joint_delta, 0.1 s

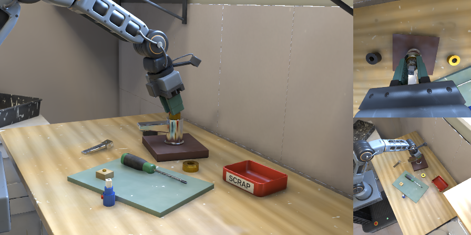R joints -9 29 91 0 36 1, 618 90 975, 39 6 -92, 15 -99 0, 22. Torso joints 468. Camera 154 -977 1244, 39 89 -25, 92 -40 2

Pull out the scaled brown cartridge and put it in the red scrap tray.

R501511479503525497490
